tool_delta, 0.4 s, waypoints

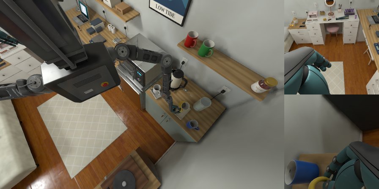R 343 1032 264, 92 26 -31, -40 58 -71, 2, tips 19 36 123, 25 53 125, 6 52 123, -10 43 56. L -785 434 557, 37 90 25, 86 -22 -46, 96, tips 15 12 123, 21 -106 124, 4 -106 125, -13 -107 122. Base. Camera 2000, -3 92 40, 100 3 0

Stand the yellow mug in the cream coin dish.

R502500509478515508499t510539477i494482491m498481487r500500500 L500500501 B500500500
